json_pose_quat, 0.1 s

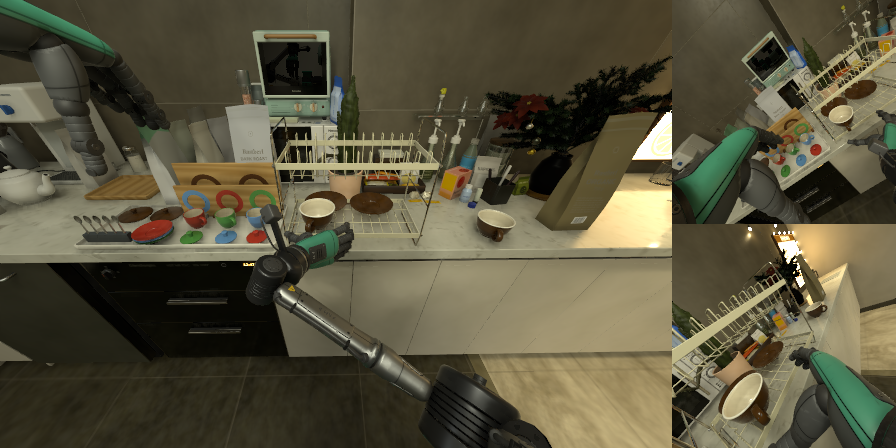R 578 45 136, 91 19 -36, 20 -98 0, 96, tips 15 -26 115, 21 120 115, 4 120 117, -13 121 113, -29 117 92. L 419 250 397, 17 0 -99, -99 0 -17, 96, tips 15 12 123, 21 -106 124, 4 -106 125, -13 -107 122, -28 -104 102. Base. Head 0 30. Camera 137 0 473, 81 0 -58, 0 -100 0
{"right": {"position": [0.578, 0.045, 0.136], "rotation": [0.056, -0.820, -0.083, -0.564], "gripper": 0.096, "thumb": [0.015, -0.026, 0.115], "index": [0.021, 0.120, 0.115], "middle": [0.004, 0.120, 0.117], "ring": [-0.013, 0.121, 0.113], "little": [-0.029, 0.117, 0.092]}, "left": {"position": [0.419, 0.250, 0.397], "rotation": [0.060, -0.704, 0.705, -0.058], "gripper": 0.096, "thumb": [0.015, 0.012, 0.123], "index": [0.021, -0.106, 0.124], "middle": [0.004, -0.106, 0.125], "ring": [-0.013, -0.107, 0.122], "little": [-0.028, -0.104, 0.102]}, "base": [0.000, 0.000, 0.000], "head": [0.001, 0.519]}

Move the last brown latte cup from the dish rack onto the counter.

{"right": {"position": [0.585, 0.045, 0.135], "rotation": [0.056, -0.820, -0.083, -0.563], "index": [0.021, 0.119, 0.116], "middle": [0.004, 0.119, 0.117], "ring": [-0.013, 0.120, 0.113]}, "head": [0.002, 0.521]}
